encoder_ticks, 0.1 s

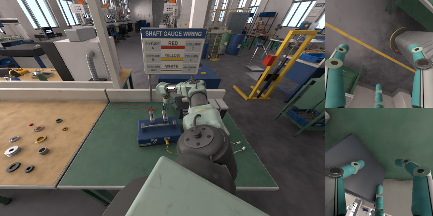R joints 60 75 -81 63 93 -93 47, 350 -745 62, -22 -41 -88, 91 -42 -3, 82, tips 0 -46 146, 43 25 147, -43 26 147. L joints 125 65 -103 112 -115 127 -87, 400 356 358, 0 0 -100, 0 -100 0, 142, tips 0 82 147, 71 -41 147, -71 -41 147. Torso joints 456. Base. Head -60 40. Camera 69 -72 652, 38 -66 -64, -87 -50 0
2731,2897,1124,2761,3103,993,2586,82,0,-46,146,43,25,147,-43,26,147,3471,2787,873,3325,744,3494,1053,142,0,82,147,71,-41,147,-71,-41,147,456,0,0,2048,1366,2503

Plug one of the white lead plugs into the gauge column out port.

2699,2945,1122,2765,3104,1046,2527,85,0,-51,147,44,25,147,-44,25,147,3474,2788,875,3333,745,3497,1059,142,0,82,147,71,-41,147,-71,-41,147,456,0,0,2049,1367,2503
